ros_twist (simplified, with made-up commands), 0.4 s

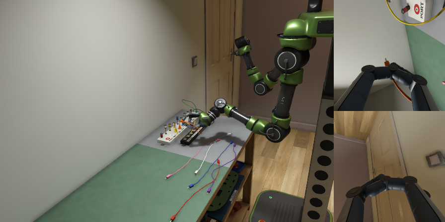R 538 -507 1213, 57 -63 -53, 78 62 9, 0, tips 0 -17 145, 12 -21 97, -12 20 147. L 606 290 975, 85 53 -4, -34 47 -82, 0, tips 0 9 146, 12 21 97, -12 -11 144. Base. Camera -52 1500 1624, 50 -78 -39, -85 -52 -7

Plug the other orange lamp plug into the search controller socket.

right_twist: {linear: {x: 0.000, y: 0.000, z: 0.000}, angular: {x: 0.00, y: 0.00, z: 0.00}}
right_gripper: {position: 0.000}
right_thumb: {thumb_x: 0.000, thumb_y: 0.000, thumb_z: 0.000}
right_index: {index_x: 0.000, index_y: 0.000, index_z: 0.000}
right_middle: {middle_x: 0.000, middle_y: 0.000, middle_z: 0.000}
left_twist: {linear: {x: 0.029, y: -0.066, z: 0.014}, angular: {x: 0.34, y: 0.55, z: -0.35}}
left_gripper: {position: 0.000}
left_thumb: {thumb_x: 0.000, thumb_y: 0.000, thumb_z: 0.000}
left_index: {index_x: 0.000, index_y: 0.000, index_z: 0.000}
left_middle: {middle_x: 0.000, middle_y: 0.000, middle_z: 0.000}
cmd_vel: {linear: {x: 0.000, y: 0.000}, angular: {z: 0.000}}
